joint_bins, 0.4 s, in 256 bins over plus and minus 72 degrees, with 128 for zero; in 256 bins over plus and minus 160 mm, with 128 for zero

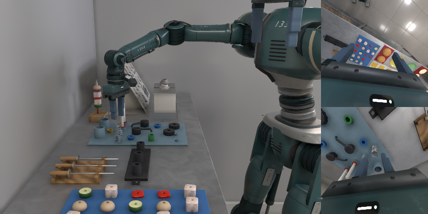R joints 93 24 -113 55 -75 74 -110, 604 -214 986, 0 0 -100, 66 75 0, 38. L joints 149 67 -116 106 119 -112 39, 351 348 1294, 0 0 -100, 0 100 0, 110. Torso joints 493. Base. Camera 763 942 1341, -26 -93 -27, -96 27 0

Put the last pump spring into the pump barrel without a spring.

126 126 128 125 128 128 126 88 128 128 128 128 128 128 128 255 128 128 128 128
